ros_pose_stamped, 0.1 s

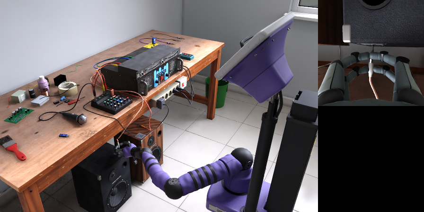R 790 106 437, 94 -13 -32, 13 99 -5, 0, tips 18 -9 130, 18 4 130, -18 12 131, -18 -12 130. Camera -245 1186 1613, 48 -71 -51, -83 -55 -1
pose: {position: {x: 0.7901, y: 0.1058, z: 0.4375}, orientation: {x: 0.036, y: 0.811, z: -0.057, w: 0.582}}
gripper: {position: 0.0000}
thumb: {thumb_x: 0.0184, thumb_y: -0.0086, thumb_z: 0.1299}
index: {index_x: 0.0184, index_y: 0.0044, index_z: 0.1298}
middle: {middle_x: -0.0184, middle_y: 0.0124, middle_z: 0.1306}
ring: {ring_x: -0.0184, ring_y: -0.0124, ring_z: 0.1300}

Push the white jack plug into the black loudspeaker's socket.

pose: {position: {x: 0.7885, y: 0.1091, z: 0.4367}, orientation: {x: 0.022, y: 0.797, z: -0.071, w: 0.599}}
thumb: {thumb_x: 0.0184, thumb_y: -0.0071, thumb_z: 0.1300}
index: {index_x: 0.0184, index_y: 0.0019, index_z: 0.1286}
middle: {middle_x: -0.0184, middle_y: 0.0093, middle_z: 0.1290}
ring: {ring_x: -0.0184, ring_y: -0.0096, ring_z: 0.1291}
